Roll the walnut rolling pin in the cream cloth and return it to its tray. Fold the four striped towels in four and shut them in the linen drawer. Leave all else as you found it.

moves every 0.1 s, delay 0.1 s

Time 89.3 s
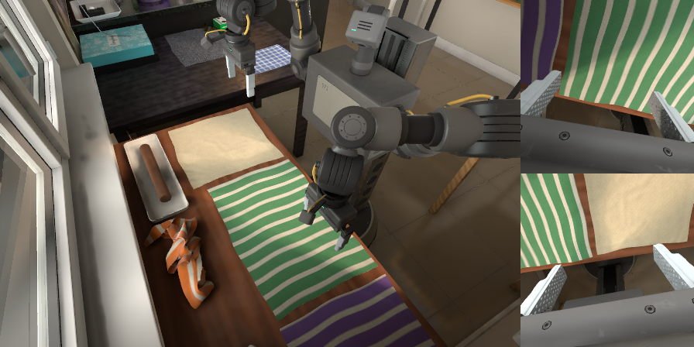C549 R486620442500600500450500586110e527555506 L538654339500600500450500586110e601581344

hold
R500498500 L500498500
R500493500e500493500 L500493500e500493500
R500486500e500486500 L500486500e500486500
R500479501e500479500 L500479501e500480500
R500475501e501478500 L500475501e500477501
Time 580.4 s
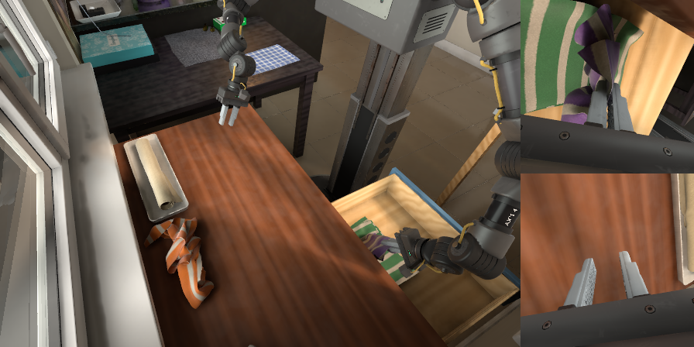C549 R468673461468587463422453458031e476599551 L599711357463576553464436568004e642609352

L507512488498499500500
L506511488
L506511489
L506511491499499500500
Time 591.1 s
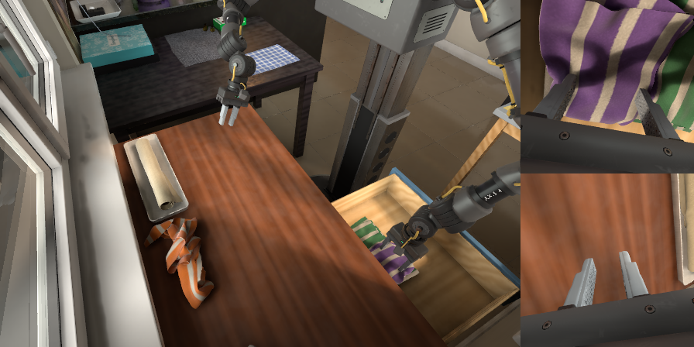C549 R468673461468587463422453458031e476599551 L609728353486599495454498589075e649604351

L500479500502500502500
L500477500502500502500
L500476500502500502500
L500475500502500503500
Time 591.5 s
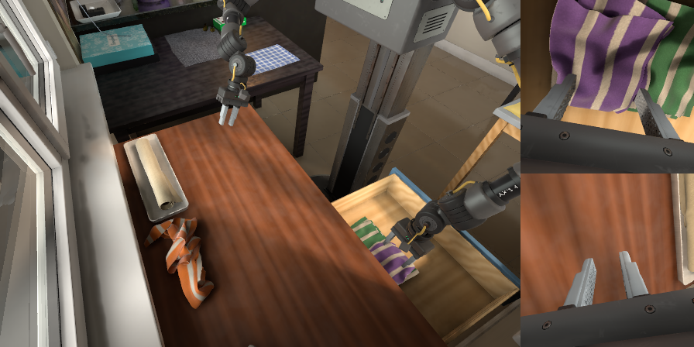C549 R468673461468587463422453458031e476599551 L609719353483599498454495589075e653597347

L500475500502500503495
L498474500503500503500
L494471499503500503490
L490468499503500504500
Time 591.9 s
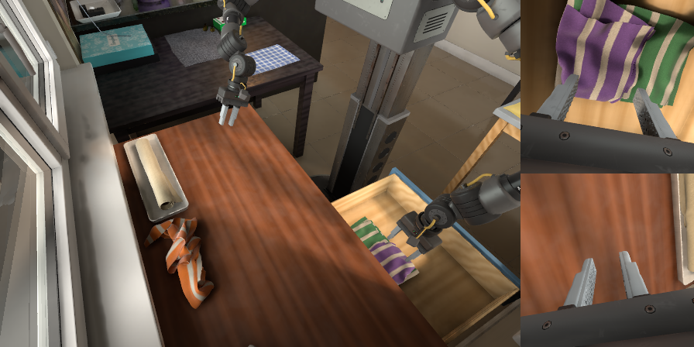C549 R468673461468587463422453458031e476599551 L608709353480598501454490588065e656589342

L488468499503500504495
L489474500503500503500
L492481500503500503500
L495490500
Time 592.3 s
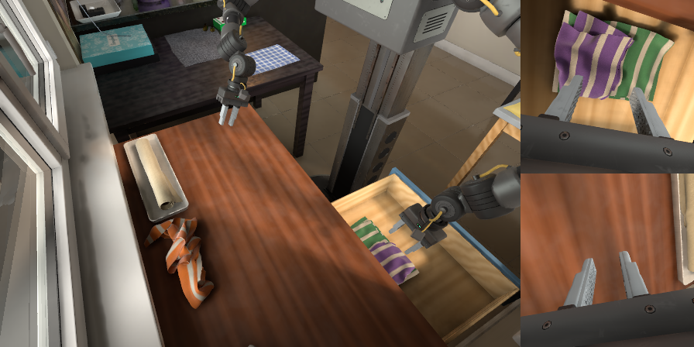C549 R468673461468587463422453458031e476599551 L604697352475597504455485588060e658579338

hold
hold
hold
L498495500500500500497
L497490499500500500495
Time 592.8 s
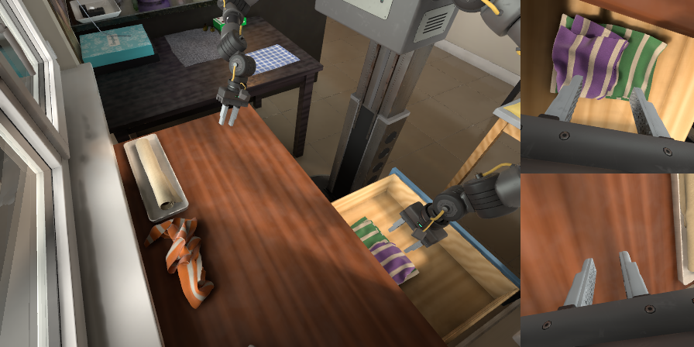C549 R468673461468587463422453458031e476599551 L603695352474596505455483588060e658577337

L494482498
L492477498
L489472497
L487471496500500500495
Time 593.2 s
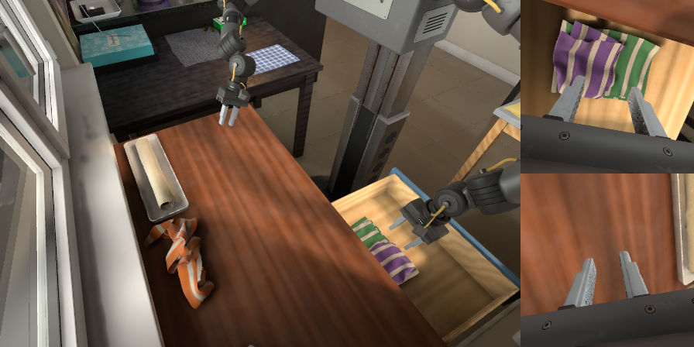C549 R468673461468587463422453458031e476599551 L601689352474596505455483588055e658573335

L485472496
L485475496
L483479496500499501500
L480482495499497502500
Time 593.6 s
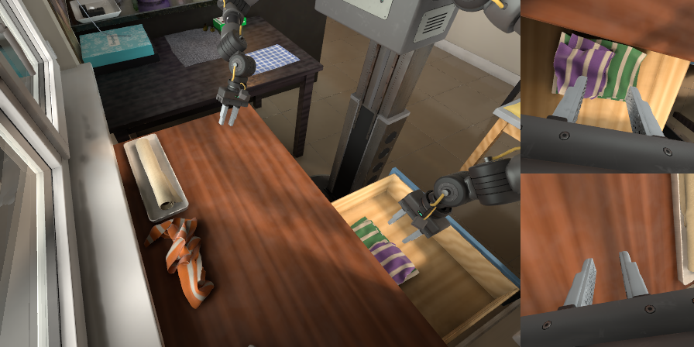C549 R468673461468587463422453458031e476599551 L596678350474596505455483588050e656566332

L476484497499496502500
L472484497499496503500
L468484497499495503500
L465485498498495503497
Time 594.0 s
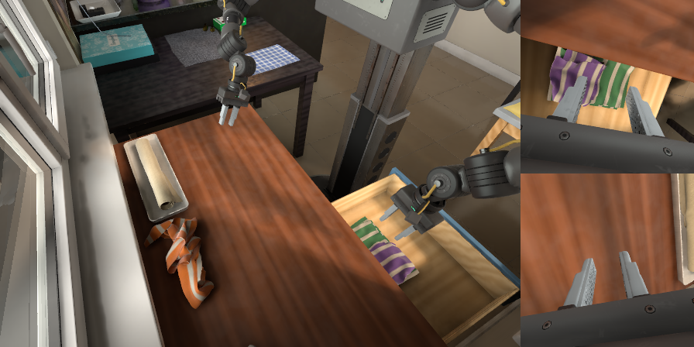C549 R468673461468587463422453458031e476599551 L586671348471596502451483586050e654565330

L462485497498495504500
L460486497498494504500
L458486498498494504500
L456487499498494504500e474522498
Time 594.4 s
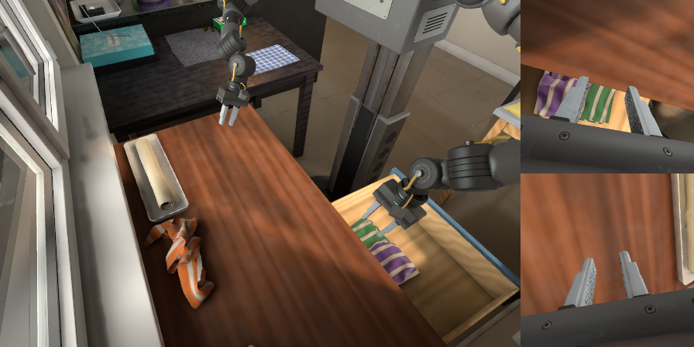C549 R468673461468587463422453458031e476599551 L574666347467594499447482583047e650572330

L455488498498494504500
L456489498497493504500
L456490499497493504500
L456491499497493505497
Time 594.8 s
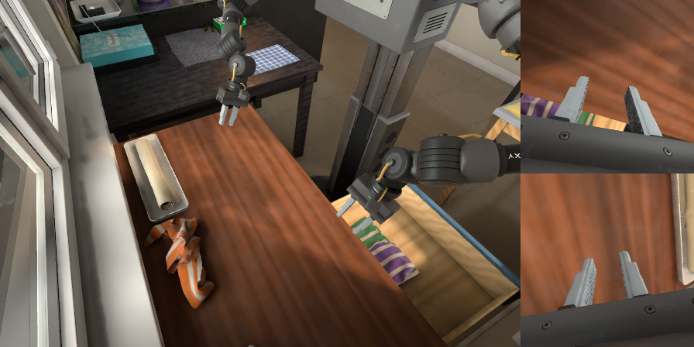C549 R468673461468587463422453458031e476599551 L554660346461592492440482578047e638581330

L457492499498493505497
L459494500498494504500
L459495500500493504500
L458496501503492505500
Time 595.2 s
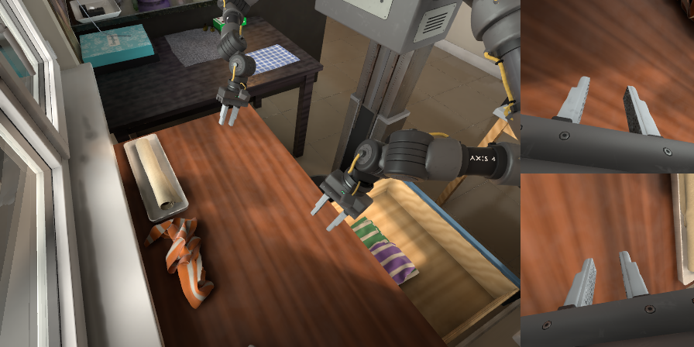C549 R468673461468587463422453458031e476599551 L537657346457589485434480573044e625590331

L456496502506491505500
L453496503506490505500
L451495503506490506500
L450496504506490506500
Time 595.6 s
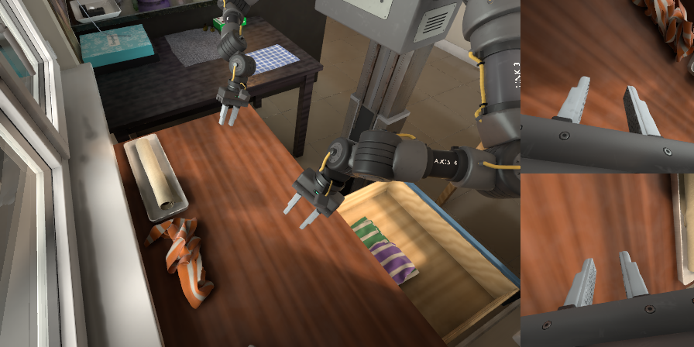C549 R468673461468587463422453458031e476599551 L521656347453587485428472564044e611596334

L448496504507489506500
L447496505507489506500
L448496504507489507500e462506514
L450497505506489507500
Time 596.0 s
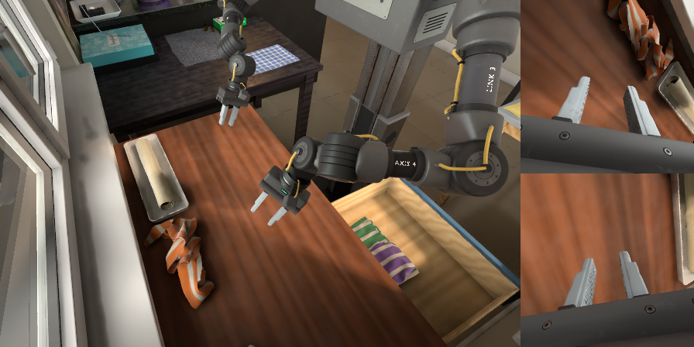C549 R468673461468587463422453458031e476599551 L498654348448584486422460548044e595601340

L450497505506489507500
L453497505506489506500
L455497504506489506500
L458497504506490506500
